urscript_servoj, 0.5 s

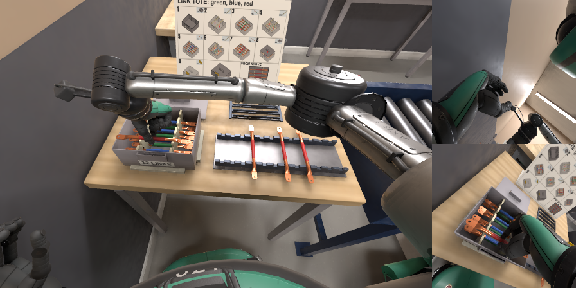R joints 79 7 -83 95 49 -101 97, 436 95 99, -19 5 -98, 95 -25 -19, 0, tips 15 37 124, 16 57 125, 7 44 65, -10 40 58, -21 38 54. L joints -56 17 -3 124 24 82 65, 205 245 193, 65 -45 61, -16 -87 -46, 21, tips 15 -29 124, 21 -64 126, 4 -65 125, -12 -65 122, -28 -67 110. Torso joints 280. Base. Head -10 49. Camera 114 -13 482, 58 -11 -81, -17 -99 1
servoj([1.3855, 0.1185, -1.4435, 1.6557, 0.8556, -1.7587, 1.6974]) # right
rq_move(255) # right
set_thumb([0.015, 0.037, 0.124]) # right
set_index([0.016, 0.057, 0.125]) # right
set_middle([0.007, 0.044, 0.065]) # right
set_ring([-0.010, 0.040, 0.058]) # right
set_little([-0.021, 0.038, 0.054]) # right
servoj([-0.9817, 0.2961, -0.0518, 2.1673, 0.4204, 1.4385, 1.1328]) # left
rq_move(200) # left
set_thumb([0.015, -0.029, 0.124]) # left
set_index([0.021, -0.064, 0.126]) # left
set_middle([0.004, -0.065, 0.125]) # left
set_ring([-0.012, -0.065, 0.122]) # left
set_little([-0.028, -0.067, 0.110]) # left
set_torso([0.280])
set_base([0.000, 0.000, 0.0000])
set_head([-0.1683, 0.8500])

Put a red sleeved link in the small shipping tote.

servoj([1.3631, 0.1183, -1.4715, 1.6487, 0.8283, -1.7379, 1.6958]) # right
set_thumb([0.016, 0.044, 0.122]) # right
set_index([0.017, 0.050, 0.123]) # right
set_middle([0.006, 0.044, 0.066]) # right
set_little([-0.020, 0.038, 0.054]) # right
